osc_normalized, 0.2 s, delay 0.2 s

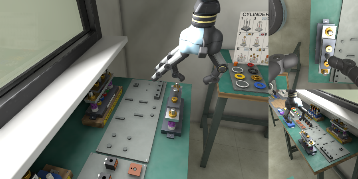R 658 3 228, 1 0 -100, 99 16 1, 55, tips 0 -41 165, 30 123 158, 0 38 166, -30 123 158. Camera 611 511 561, 37 -71 -60, -90 -42 -7

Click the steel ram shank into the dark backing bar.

[-0.009, 0.006, 0.005, 0.000, 0.000, 0.000, 0.20, 0.000, 0.000, 0.000, 0.000, 0.000, 0.000, 0.000, 0.000, 0.000, 0.000, 0.000, 0.000]
